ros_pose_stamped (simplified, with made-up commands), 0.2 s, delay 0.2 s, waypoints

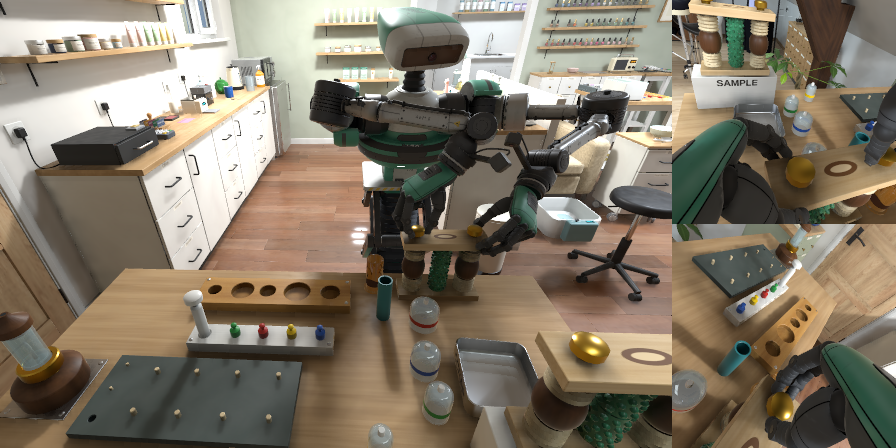R 533 -52 172, 0 -1 -100, 17 -99 1, 22, tips 15 27 124, 24 63 125, 5 65 125, -10 43 56, -22 42 51. L 534 75 152, -1 -71 -71, -100 1 0, 52, tips 16 -12 125, 24 -80 125, 6 -80 126, -10 -43 56, -22 -42 51. Base. Camera 1111 -194 530, -86 -4 -51, -3 100 -2
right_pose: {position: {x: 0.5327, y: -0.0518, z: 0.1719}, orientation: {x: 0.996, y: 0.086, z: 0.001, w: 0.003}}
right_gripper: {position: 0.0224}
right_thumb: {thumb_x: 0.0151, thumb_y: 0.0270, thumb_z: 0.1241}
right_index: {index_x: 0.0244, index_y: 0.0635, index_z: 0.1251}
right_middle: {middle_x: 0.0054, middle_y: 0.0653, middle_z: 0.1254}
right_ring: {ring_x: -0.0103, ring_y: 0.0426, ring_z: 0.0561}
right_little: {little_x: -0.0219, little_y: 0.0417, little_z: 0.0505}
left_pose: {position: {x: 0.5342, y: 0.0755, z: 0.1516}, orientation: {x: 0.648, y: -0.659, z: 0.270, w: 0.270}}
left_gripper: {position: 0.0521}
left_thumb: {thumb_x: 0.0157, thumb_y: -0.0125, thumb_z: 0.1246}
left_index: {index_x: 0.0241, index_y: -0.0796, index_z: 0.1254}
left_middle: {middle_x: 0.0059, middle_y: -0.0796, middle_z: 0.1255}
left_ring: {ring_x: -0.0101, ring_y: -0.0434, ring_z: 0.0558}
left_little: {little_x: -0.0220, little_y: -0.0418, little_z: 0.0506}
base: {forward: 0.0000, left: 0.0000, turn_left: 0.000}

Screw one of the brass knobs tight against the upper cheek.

right_pose: {position: {x: 0.5339, y: -0.0509, z: 0.1718}, orientation: {x: 0.965, y: 0.263, z: 0.001, w: 0.002}}
right_gripper: {position: 0.0301}
right_thumb: {thumb_x: 0.0151, thumb_y: 0.0222, thumb_z: 0.1240}
right_index: {index_x: 0.0245, index_y: 0.0697, index_z: 0.1251}
right_middle: {middle_x: 0.0054, middle_y: 0.0711, middle_z: 0.1254}
right_ring: {ring_x: -0.0102, ring_y: 0.0411, ring_z: 0.0571}
right_little: {little_x: -0.0212, little_y: 0.0409, little_z: 0.0510}
left_pose: {position: {x: 0.5347, y: 0.0747, z: 0.1519}, orientation: {x: 0.647, y: -0.660, z: 0.269, w: 0.271}}
left_gripper: {position: 0.0379}
left_thumb: {thumb_x: 0.0172, thumb_y: -0.0417, thumb_z: 0.1183}
left_index: {index_x: 0.0225, index_y: -0.0643, index_z: 0.1224}
left_middle: {middle_x: 0.0060, middle_y: -0.0643, middle_z: 0.1211}
left_ring: {ring_x: -0.0102, ring_y: -0.0436, ring_z: 0.0557}
left_little: {little_x: -0.0216, little_y: -0.0418, little_z: 0.0506}
base: {forward: -0.0004, left: 0.0006, turn_left: 0.000}
